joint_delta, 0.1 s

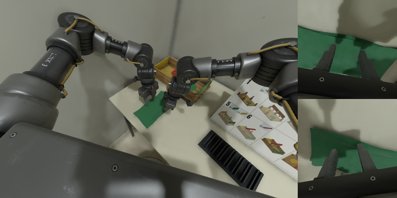R joints 93 4 -109 102 -64 -8 99, 475 2 46, 12 13 -98, -99 4 -11, 41. L joints 95 18 -114 100 -61 6 50, 490 108 39, -8 -12 -99, 85 -52 0, 48. Torso joints 757. Head 15 55. Camera 120 19 592, 56 15 -82, 26 -97 0

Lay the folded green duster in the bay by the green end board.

R492485512495479502587503 L499503501505502493503500
